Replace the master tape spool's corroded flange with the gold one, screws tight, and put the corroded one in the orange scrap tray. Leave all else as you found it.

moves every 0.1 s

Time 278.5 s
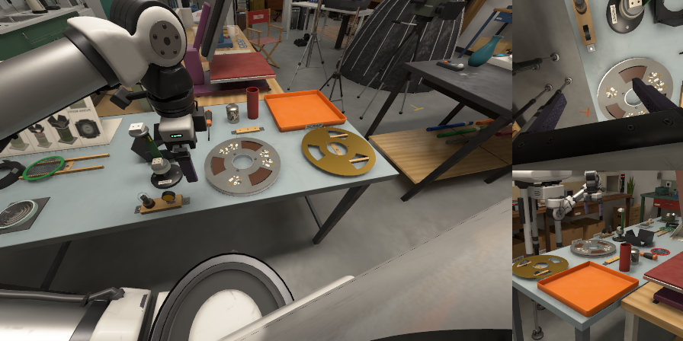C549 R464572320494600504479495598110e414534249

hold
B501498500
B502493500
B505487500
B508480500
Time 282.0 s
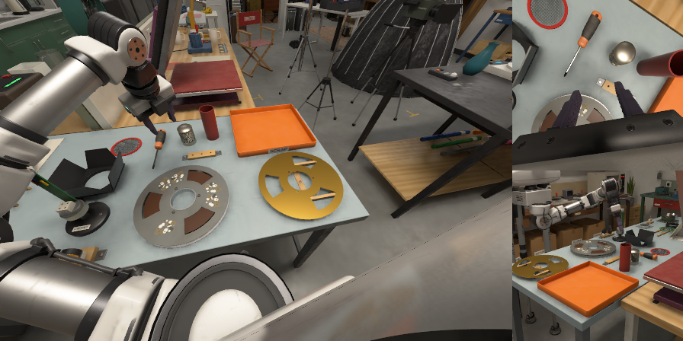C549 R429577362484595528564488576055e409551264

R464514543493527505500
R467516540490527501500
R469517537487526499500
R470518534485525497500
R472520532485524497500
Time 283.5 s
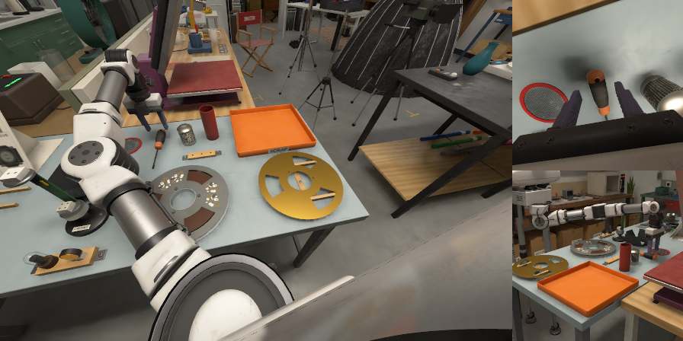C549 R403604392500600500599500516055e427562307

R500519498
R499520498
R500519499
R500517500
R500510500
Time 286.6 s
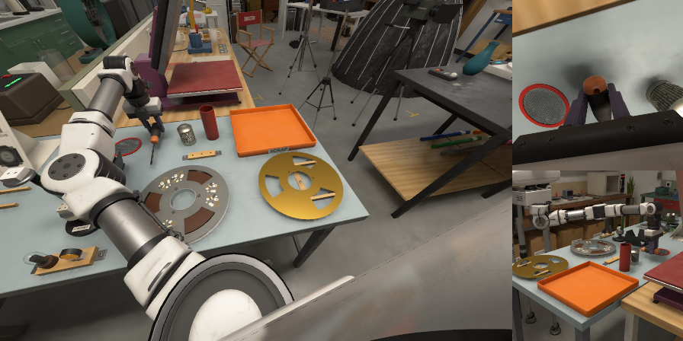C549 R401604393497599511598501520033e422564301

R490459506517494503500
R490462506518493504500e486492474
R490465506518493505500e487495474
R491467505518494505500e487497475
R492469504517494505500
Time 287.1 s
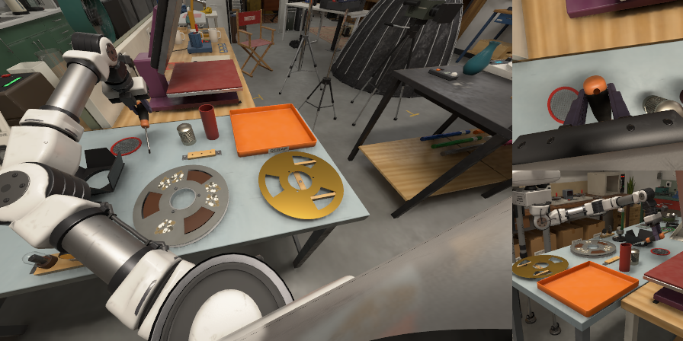C549 R397586395488592538595500530033e415559288

R493472502517493506500
R494474502517493507500
R495475501517494507500
R497477499517494507500
R498479498517494507500
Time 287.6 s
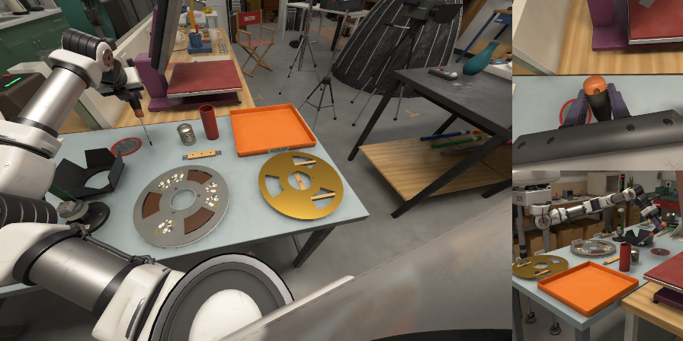C549 R394572396470572563591500542033e410558275

R499481497516494508500
R501483496516494508500
R503486495516493509500
R504489495516493509500
R506491494515494509500
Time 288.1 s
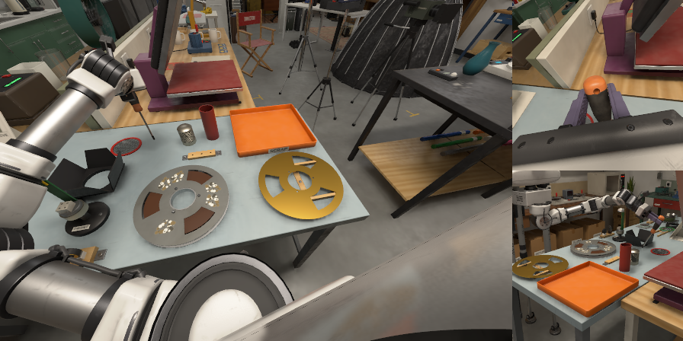C549 R395565394455549575586500552033e407560265

R507494493515494510500
R508497492515494510500
R509501492515494510500
R508504493511495508500
R506506494507497505500
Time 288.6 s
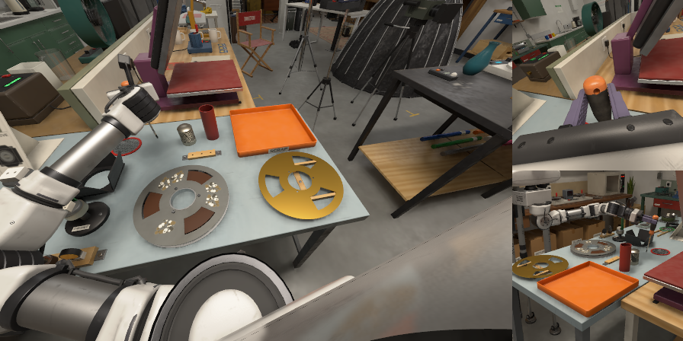C549 R399564390442521578580500560033e405570261

R504507495505498504500
R504507496504498504500e500507500
R508506498504498504500e502471496
R507506497504498503500e509430493
R503507496503499502500e515421495
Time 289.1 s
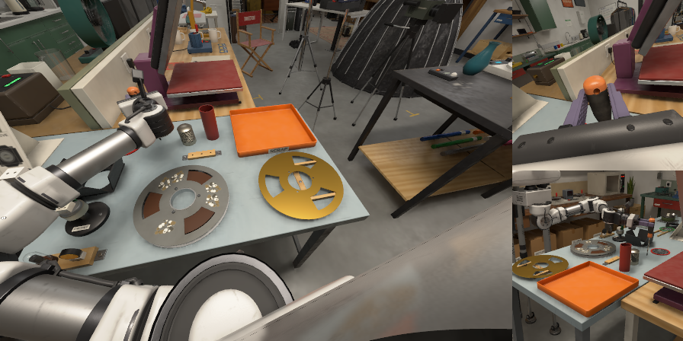C549 R402568388437509577578500563033e406561259

R499510497e518438500
R501513501e523442509
R501512501e532436515
R500508499497499498500e528450511
R498509498494499495500e515477502
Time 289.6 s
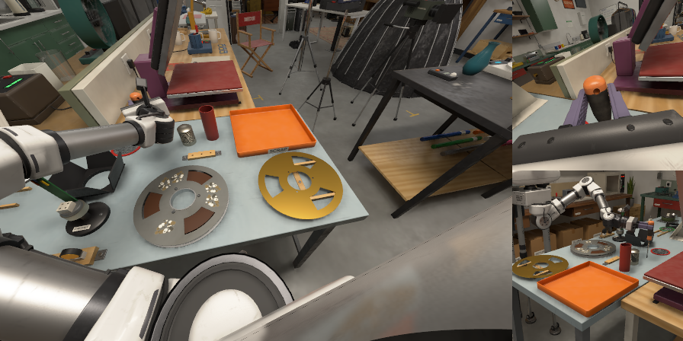C549 R401571388437510577577500563033e417530262

R499510499489499491500e504493495
R500511499486500488500e500498493
R502512499483501487500e499500494
R501511499483501486500e497503496
R501511499483500486500e495508499
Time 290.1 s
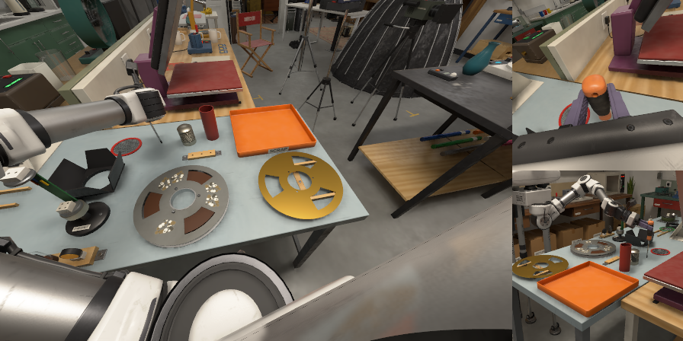C549 R402573387442540571577500564032e419528260

R501510499484500486496e492514503
R502509498483501487500e489520506
R501509497482501486500e487525511
R501508497483500487500e488528516
R502508498483500487500e490530521
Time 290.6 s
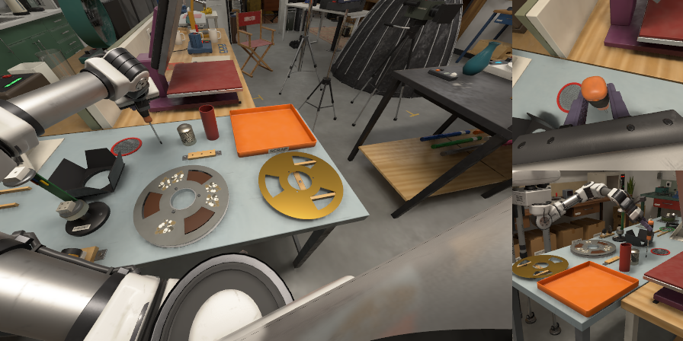C549 R402575386453568556577500564032e414537264

R503508498483501486500e492530525
R503508497483501485500e496524527
R503508497483501485500e502514528
R503509497483501486500
R503509497483501486500
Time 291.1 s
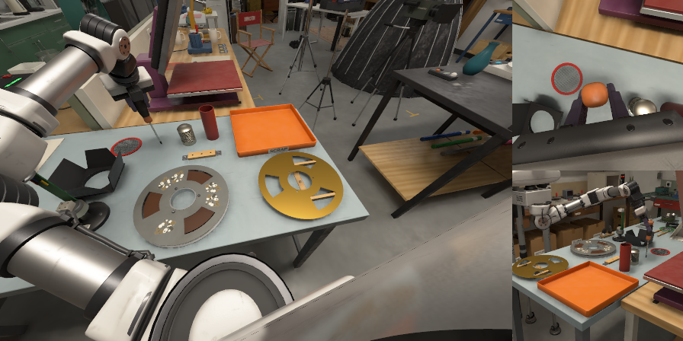C549 R403576385470588537577500564031e414545276

R503509497482501486500
R503509497482501485500
R503509497482500486500
R502509497483500486500
R502509497483501486500
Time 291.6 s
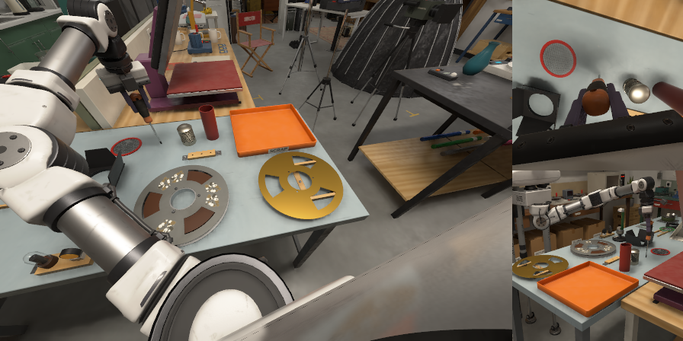C549 R405577384491599511577500564031e421545292

R502508498488501490500
R502508499493501495500
hold
hold
R502508497
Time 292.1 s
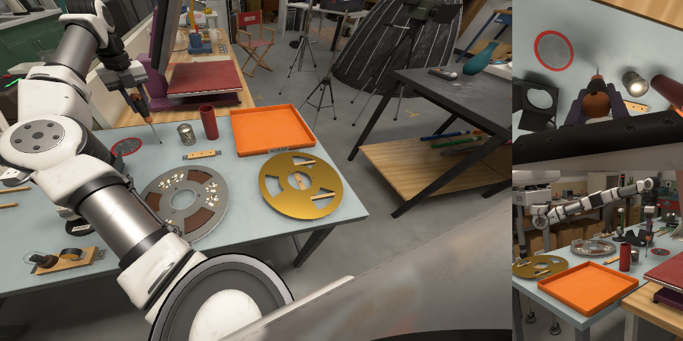C549 R405577383499600501577500564032e426546299

R504507495
R503504496
R501501498
hold
hold
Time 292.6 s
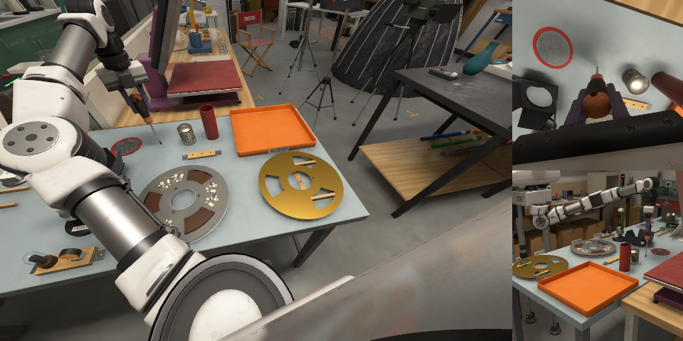C549 R406577382499600500577501564032e426545298

R501501500
hold
R501500500500500499490
R501495500
R501489500500502499500
R502485498500511500500
R503486494500522501500
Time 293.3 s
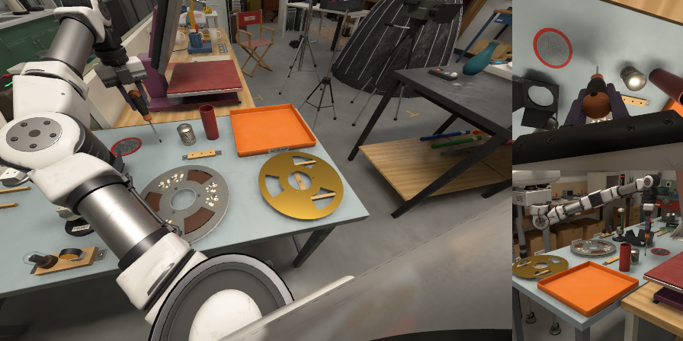C549 R407573381501600500581500559031e427544299

R507487485500536501500
R512489477500547500500
R517490470500553500500
R519492467500554500500
R521494464499555500500
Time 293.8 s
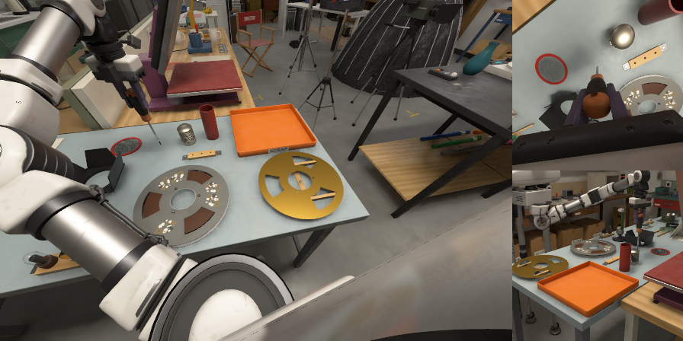C549 R412568372499600500600501493031e420542286

R521496463499555500500
R522497462499555500500e486501466
R522497462499554500500e490495464
R523497462499554500500e491498466
R523498462499555500500e494496466
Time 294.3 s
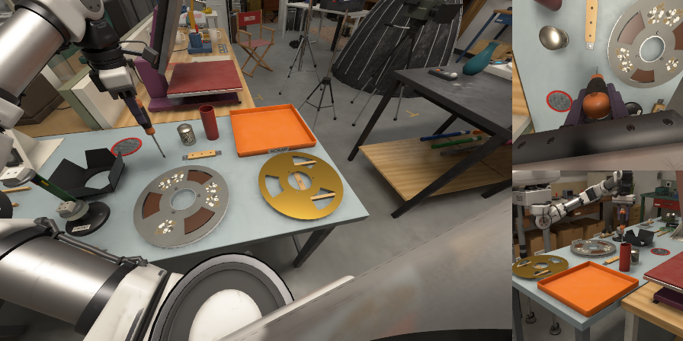C549 R424566351499600500542501409031e413542268

R523499462499555499500e495497467
R523499462499554500500e497496467
R523500463499554500500e496502471
R522501464499555500500e498501472
R520502466499555500500e500498471
